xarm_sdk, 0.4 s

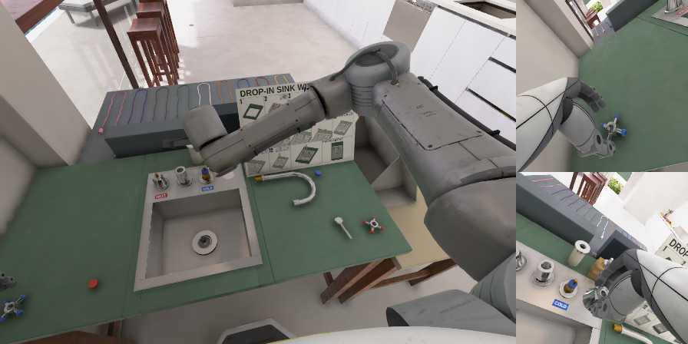R 622 19 989, -1 0 -100, 99 -13 -1, 30, tips 14 26 134, 26 72 136, 7 72 135, -11 46 60. L 353 546 899, 0 0 -100, -98 -17 0, 65, tips 12 -10 134, 26 -91 135, 7 -92 135, -11 -43 71. Base. Head -12 50. Camera 129 -14 1496, 63 -14 -77, -21 -98 0
right.set_servo_cartesian([621.6, 18.5, 989.0, -179.2, 0.3, 82.4])
right.set_gripper_position(247)
right.move_thumb(14.5, 25.8, 134.1)
right.move_index(26.3, 71.8, 135.6)
right.move_middle(6.9, 72.3, 135.4)
right.move_ring(-10.9, 46.4, 60.1)
left.set_servo_cartesian([352.9, 545.9, 898.9, -179.7, 0.1, -80.1])
left.set_gripper_position(533)
left.move_thumb(12.0, -10.3, 134.1)
left.move_index(25.8, -91.5, 135.2)
left.move_middle(7.2, -91.7, 135.2)
left.move_ring(-10.7, -43.3, 71.3)
base.move(0.0, 0.0, 0.0)
head.move(-12.0, 50.0)

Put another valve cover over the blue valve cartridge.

right.set_servo_cartesian([663.0, 60.8, 956.6, -179.7, 0.5, 75.3])
right.set_gripper_position(125)
right.move_thumb(16.5, 42.8, 130.1)
right.move_index(24.8, 63.2, 133.5)
right.move_middle(6.6, 63.4, 132.3)
right.move_ring(-10.9, 45.6, 60.7)
left.set_servo_cartesian([353.2, 546.2, 899.6, -179.7, 0.2, -80.1])
left.set_gripper_position(534)
left.move_thumb(12.1, -10.4, 134.1)
left.move_index(25.8, -91.1, 135.4)
left.move_middle(6.7, -91.3, 135.3)
left.move_ring(-10.6, -43.4, 70.5)
base.move(0.1, 0.0, 0.0)
head.move(-12.2, 49.8)
